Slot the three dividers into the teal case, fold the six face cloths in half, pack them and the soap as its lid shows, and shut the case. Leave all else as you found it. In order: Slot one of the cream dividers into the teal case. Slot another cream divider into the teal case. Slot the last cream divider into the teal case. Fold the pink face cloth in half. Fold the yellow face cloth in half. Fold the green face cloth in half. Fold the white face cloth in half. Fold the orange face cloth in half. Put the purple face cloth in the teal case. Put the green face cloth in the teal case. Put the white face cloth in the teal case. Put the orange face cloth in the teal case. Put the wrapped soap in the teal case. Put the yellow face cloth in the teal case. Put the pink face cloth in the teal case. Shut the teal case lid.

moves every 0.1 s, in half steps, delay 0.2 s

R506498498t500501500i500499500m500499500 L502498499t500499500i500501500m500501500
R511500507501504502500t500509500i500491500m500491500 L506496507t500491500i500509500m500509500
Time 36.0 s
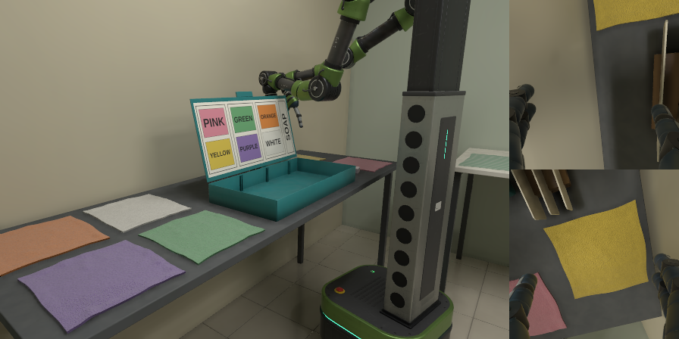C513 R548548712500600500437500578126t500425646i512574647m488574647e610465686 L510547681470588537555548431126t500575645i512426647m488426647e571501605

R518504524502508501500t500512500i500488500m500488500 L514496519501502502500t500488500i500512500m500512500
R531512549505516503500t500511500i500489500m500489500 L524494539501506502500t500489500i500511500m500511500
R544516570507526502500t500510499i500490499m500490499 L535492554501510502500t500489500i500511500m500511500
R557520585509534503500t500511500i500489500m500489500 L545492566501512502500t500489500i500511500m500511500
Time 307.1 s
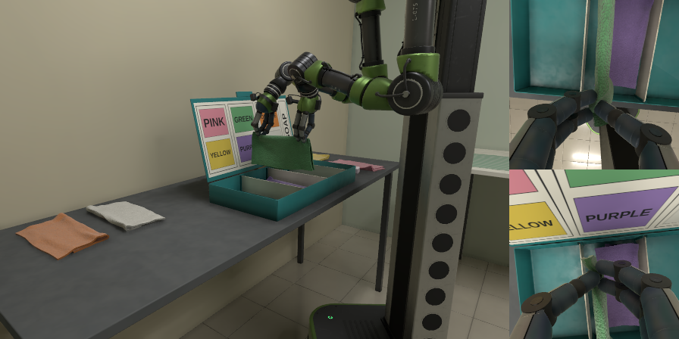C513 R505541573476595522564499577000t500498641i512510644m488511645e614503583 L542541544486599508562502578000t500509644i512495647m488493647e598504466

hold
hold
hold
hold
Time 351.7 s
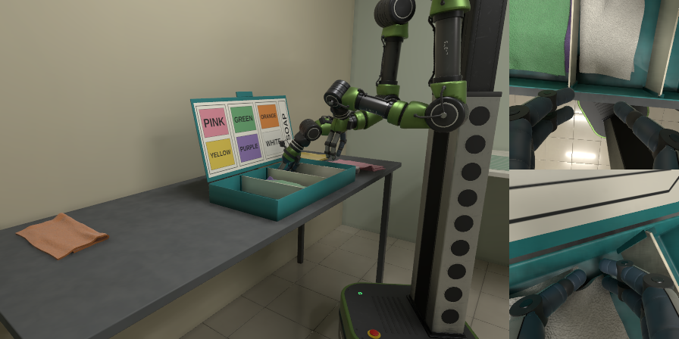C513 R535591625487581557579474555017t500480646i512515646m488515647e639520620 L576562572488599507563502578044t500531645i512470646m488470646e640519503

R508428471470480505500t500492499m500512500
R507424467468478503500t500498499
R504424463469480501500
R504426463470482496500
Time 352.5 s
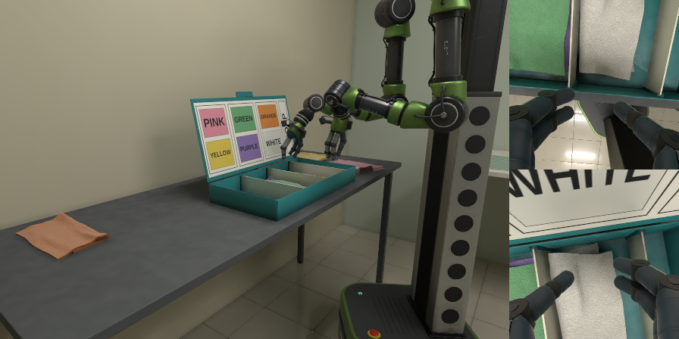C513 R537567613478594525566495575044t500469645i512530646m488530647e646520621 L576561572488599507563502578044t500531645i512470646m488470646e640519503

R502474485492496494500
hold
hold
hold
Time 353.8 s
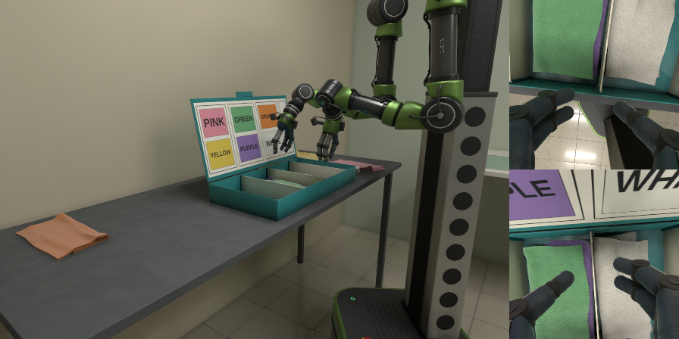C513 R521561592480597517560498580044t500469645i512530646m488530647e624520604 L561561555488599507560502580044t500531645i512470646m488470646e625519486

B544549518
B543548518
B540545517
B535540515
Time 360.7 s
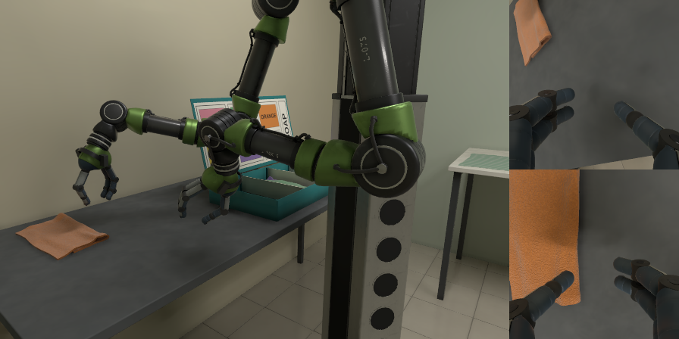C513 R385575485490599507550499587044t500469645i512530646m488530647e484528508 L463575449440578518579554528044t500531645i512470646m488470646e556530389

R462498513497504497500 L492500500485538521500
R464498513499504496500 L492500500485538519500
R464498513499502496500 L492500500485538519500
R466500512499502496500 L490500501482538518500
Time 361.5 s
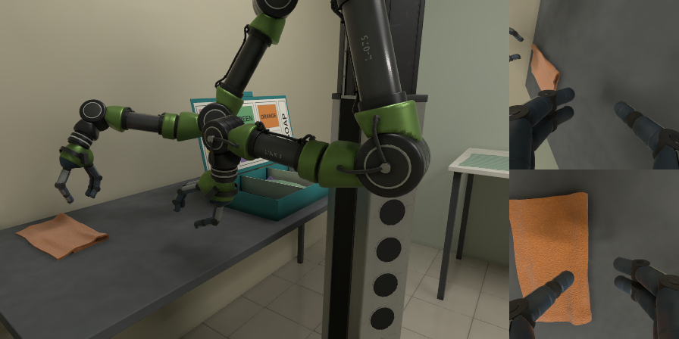C513 R372575490496600504553499585044t500469645i512530646m488530647e469522509 L459575450435568534567572482044t500531645i512470646m488470646e556529388

R473498508499502498500 L486498502482538516500
R473498508498502499500 L482498503481536514500
R475498507498502499500 L476498505479536514500
R478498509 L473500506479536514500
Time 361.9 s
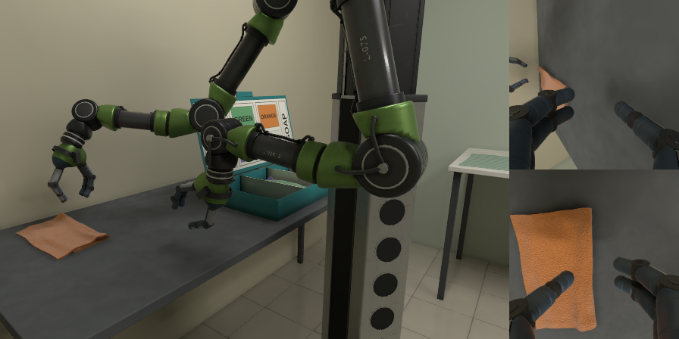C513 R367575491497600504555498584044t500469645i512530646m488530647e463518509 L457575451437566541553575460044t500531645i512470646m488470646e555530389

R479498508499502498500 L467500508477538515500
R481498508499502498500 L464500511477538513500
R481496508499502498500 L460498512477536513500
R483498507499502498500 L456498513477536513500
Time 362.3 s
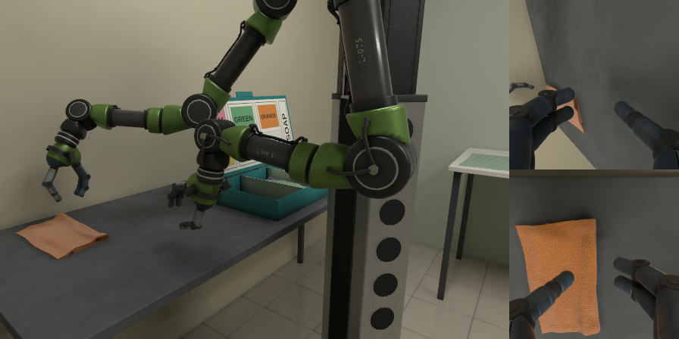C513 R362576493499600503556498583044t500469645i512530646m488530647e459515510 L452575452442567547535572441044t500531645i512470646m488470646e551531392

R485498505 L453498512476536511500
R488498503498502499500 L450498513474536510500
R490498503 L446498514474534510500
R490498503 L442498515473534508500
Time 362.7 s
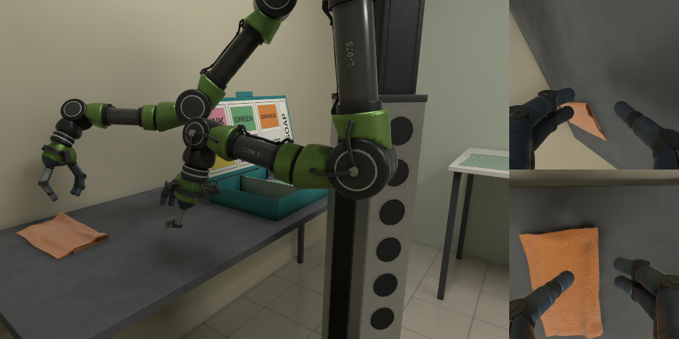C513 R359576494500600502556498583044t500469645i512530646m488530647e455512510 L444575454448569549515565425044t500531645i512470646m488470646e544533397

R492498502 L440496516473534508500
R494498502 L438496516471534507500
R496498501 L436498517470532505500
R498496501499500498500 L435498519470532503500
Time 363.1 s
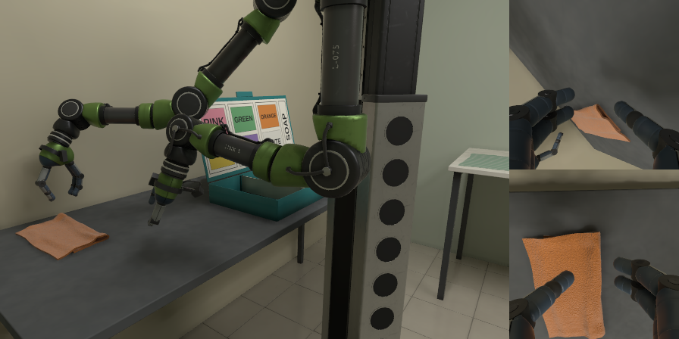C513 R357576494500600501557499582044t500469645i512530646m488530647e453511510 L434575457455575548495552415044t500531645i512470646m488470646e533534403

L433498520469532501500
R501498502 L433496520468532499500
L432496518468532497500
R502498499 L433496520467530495500
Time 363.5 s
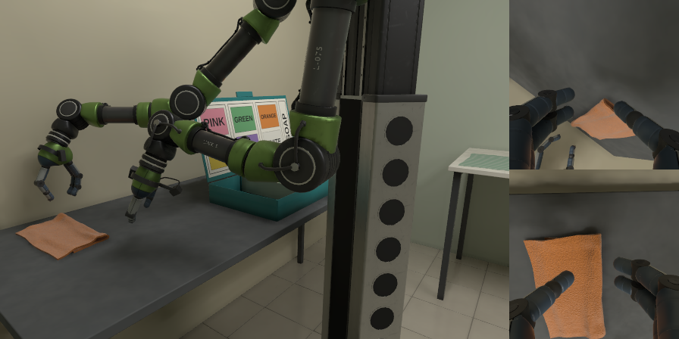C513 R357575494501600501557498582044t500469645i512530646m488530647e452510510 L422576460463583542477535409044t500531645i512470646m488470646e520533411

L435496519467530493500
L435496519468528491500
L436496517467526489500
L438498516468526484500
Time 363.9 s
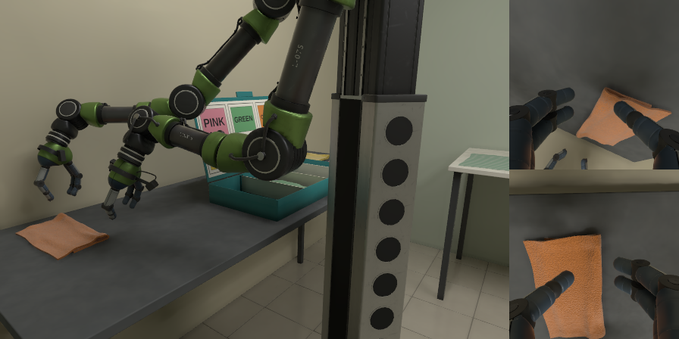C513 R356575495501600501557498582044t500469645i512530646m488530647e452510511 L410576463473591531461519410044t500531645i512470646m488470646e505528420

L444498516468524482500
L448496515469522480500
L462496511474518483500
L475494507481512485500
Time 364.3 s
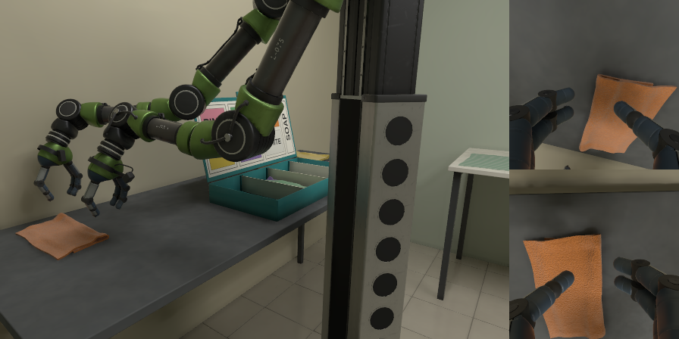C513 R356576495501600501557498582044t500469645i512530646m488530647e452510511 L400576466486598516448506415044t500531645i512470646m488470646e489519429

L488496503
L496496501496502495500
hold
L503498497500500500500
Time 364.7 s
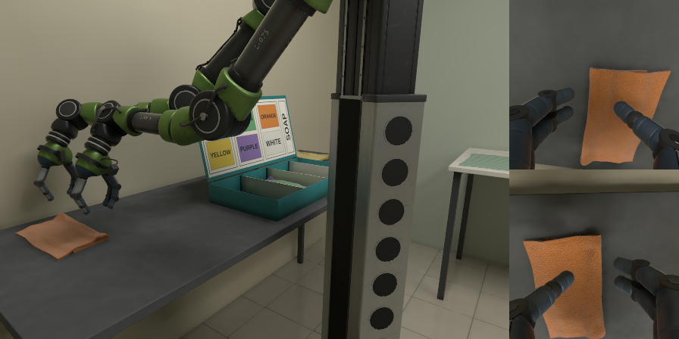C513 R356576495501600501557498582044t500469645i512530646m488530647e452510511 L395575467495600505443502418044t500531645i512470646m488470646e482513434

hold
hold
L502498499
hold
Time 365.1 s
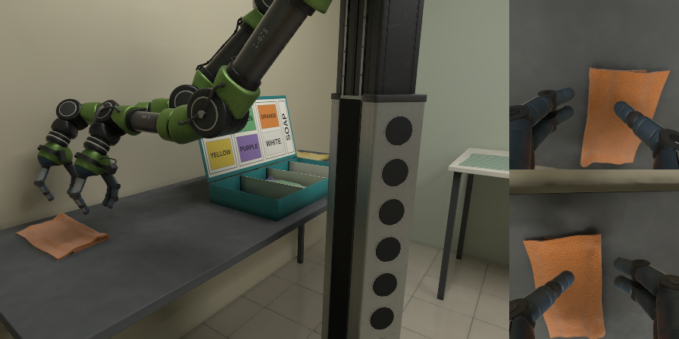C513 R356576495501600501557498582044t500469645i512530646m488530647e452510511 L395575467495600505443502418044t500531645i512470646m488470646e482513434

hold
R504496499
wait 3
R504506505501504502500 L501508502497504497500
R505518511501506502500 L500518506496506493500
R506536515500506500500 L498534509496506493500
R505548511500504500500 L500548506496504495500
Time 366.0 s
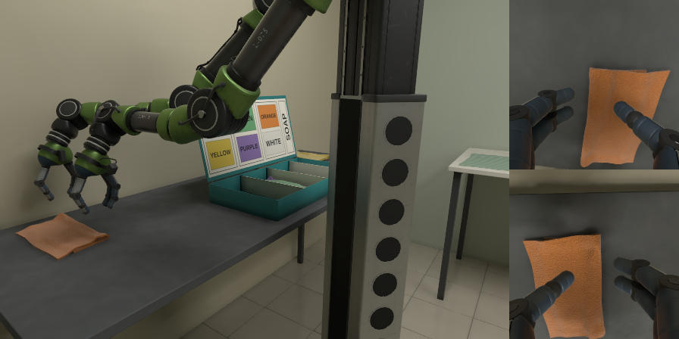C513 R357576495501600501558499582044t500469645i512530646m488530647e453511511 L395576468496600504442502419044t500531645i512470646m488470646e480511435

R504552505 L501554502
R502550501 L502552499
R504548499 L504548499
R504544499 L504544499
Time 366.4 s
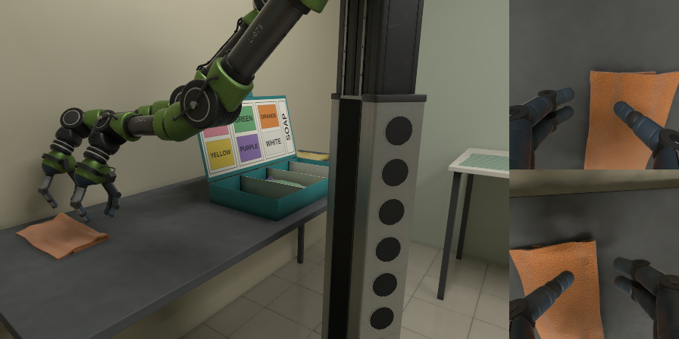C513 R357584497501600501560498580044t500469645i512530646m488530647e452509511 L394585469500600502440502420044t500531645i512470646m488470646e477507438

R504538499 L504538499
R502530499 L503532497
R504522499 L503522497
R502514499 L503514497
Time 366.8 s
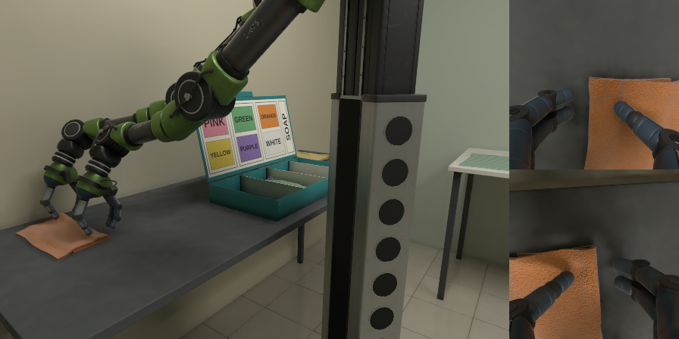C513 R357592497501600501560498580044t500469645i512530646m488530647e449507511 L394593469500600502440502420044t500531645i512470646m488470646e473502440

hold
hold
L506504498
Rt500499501
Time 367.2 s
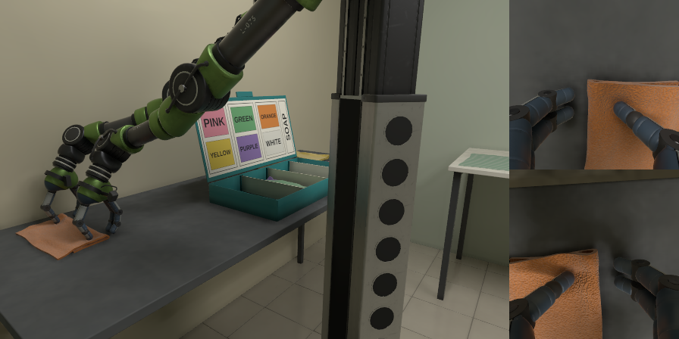C513 R357595497500600501560499580043t500469645i512530646m488530647e447505511 L394595469499600502440501420043t500531645i512470646m488470646e471500441

Rt500504499i500496499m500496499 Lt500495499i500504499m500504499
Rt500501501i500499500m500498500 L505504496t500498500i500502500m500502500
Rt500506499i500495499m500495499 Lt500493499i500505499m500505499
R506502500t500500501i500500501m500500501 Lt500485497i500510498m500510498
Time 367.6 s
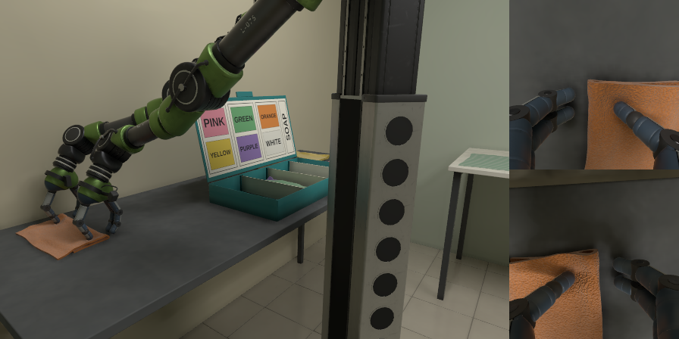C513 R357595497500600501560499580040t500470645i512528646m488528646e447505511 L394595469499600502440501420041t500530645i512472646m488472646e471500441

Rt500506499i500495499m500495499 Lt500499500i500501500m500501500
Rt500499501i500501501m500500501 Lt500492498i500506499m500506499
Rt500509499i500494499m500493499 Lt500504502i500496501m500496501
Rt500500501i500500501m500500501 Li500497501m500497501
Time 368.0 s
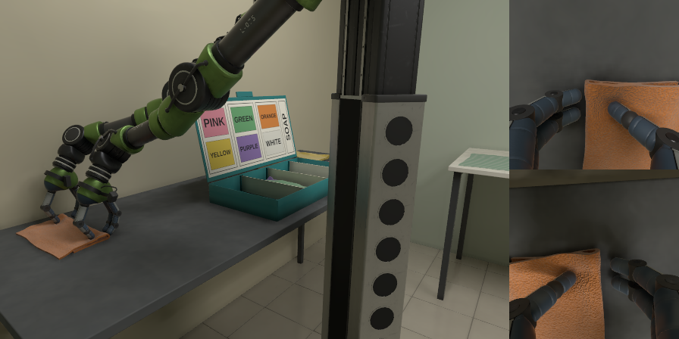C513 R357595497500600500560500580037t500471645i512525646m488525646e447505511 L394595469499600502440501420030t500524644i512477645m488477645e471500441

Rt500509498i500494499m500494499 Lt500501501i500499501m500499501
Rt500501500i500500501m500499500 Lt500494499i500506499m500505499
Rt500509498i500494499m500494499 Lt500498500i500502500m500502500
Rt500501501i500502501m500503501 Lt500491498i500506499m500506499
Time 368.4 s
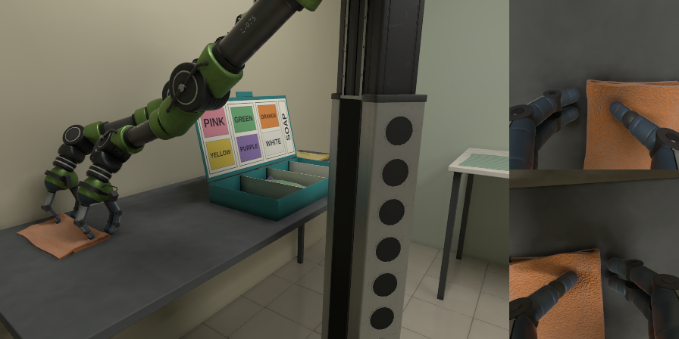C513 R357595497500600501560499580030t500474645i512522646m488521646e447505511 L394595469499600502440501420031t500525644i512477646m488477646e471500441

Ri500499500m500500501 Lt500499500i500501500m500501500
Rt500505499i500496499m500496499 Lt500490497i500507498m500507498
Rt500501501i500501500m500501500 Lt500498500i500501500m500501500
Lt500490498i500506499m500506499
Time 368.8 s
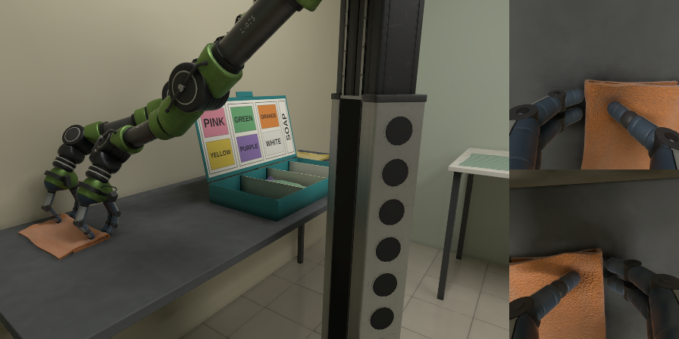C513 R357595497500600501560499580028t500476645i512521646m488520647e447505511 L394595469499600502440501420025t500523644i512481645m488481645e471500441

Rt500503500i500498500m500498500 Lt500498501i500500501m500500501
Rt500511496i500491497m500490497 Lt500487496i500509498m500509498
R506504500t500519493i500484495m500484495 Lt500478491i500516494m500515494
Rt500501500i500501500m500501500 Lt500483494i500512496m500512496
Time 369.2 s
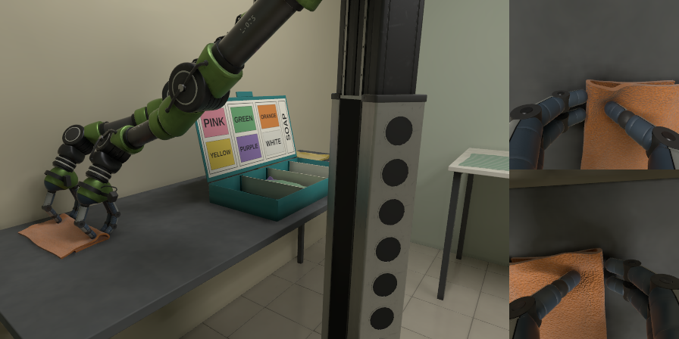C513 R357595497500600501560499580023t500477645i512518646m488518646e447505511 L394595469499600502440501420017t500519644i512485645m488485645e471500441

Rt500503500i500499501m500500501 Lt500494499i500505499m500505500
Rt500504500i500498500m500498500 Lt500500502i500502501m500501502
Rt500502501i500497500m500497500 Lt500502502i500500501m500499501
Rt500500501i500499500m500499500 Lt500503502i500500501m500499501
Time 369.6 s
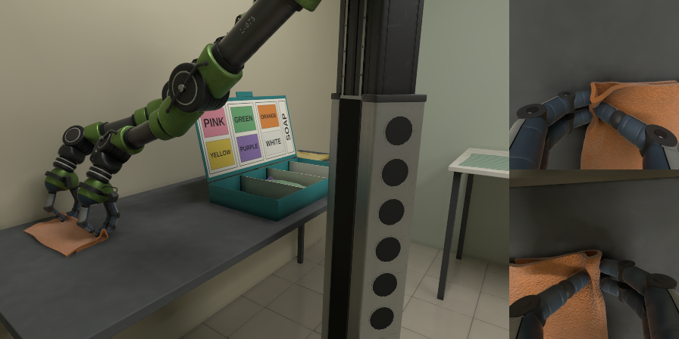C513 R357595497501600501560499580010t500486643i512513645m488513645e447505511 L395595469499600502440501420002t500510641i512491644m488491644e471500441

Rt500498501i500502501m500502501 Lt500504502i500498501m500497501
Rt500496502i500504502m500505502 Lt500507503i500495501m500494502
Rt500494503i500506502m500506502 Lt500509504i500492502m500492502
Rm500505501 Lt500510503i500493501
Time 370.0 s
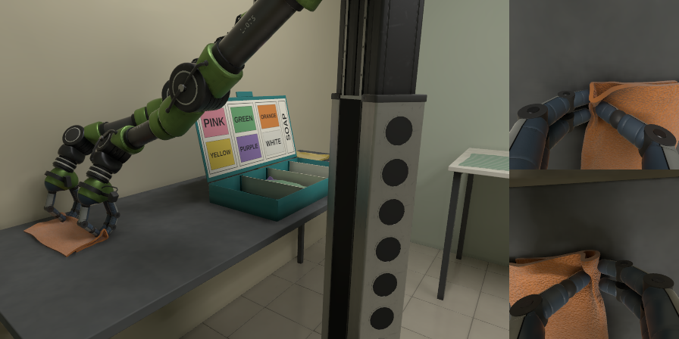C513 R357595497501600501560499580010t500486643i512513645m488513645e447505511 L395595469500600502440502420005t500510642i512488645m488488645e471500441

Rt500493502 Lt500511504
Rt500493502 Lt500512504
Rt500492502 Lt500512504
Rt500495502i500499500 Lt500507503m500501500
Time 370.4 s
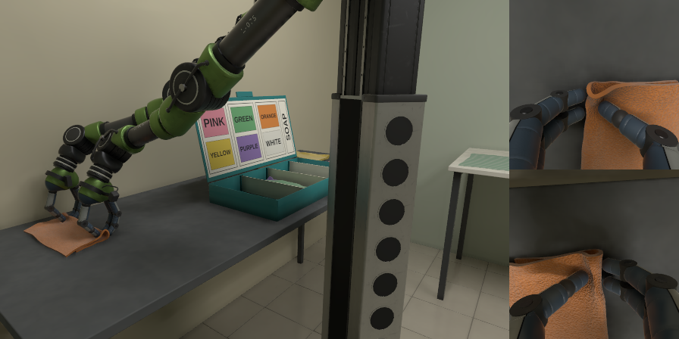C513 R357595497501600501560499580016t500484644i512518647m488518646e447505512 L395595470499600502440502420015t500514644i512481647m488482647e471500441

Rt500502500i500496499m500496499 Lt500500501i500504499m500504499
Rt500508497i500491497m500492497 Lt500496499i500507498m500507498
Rt500511495i500489496m500489496 Lt500493497i500509497m500509497
Rt500508497i500493498m500493498 Lt500497499i500505499m500505499
Rt500503500i500497500m500498500 Lt500500501i500503500m500501500
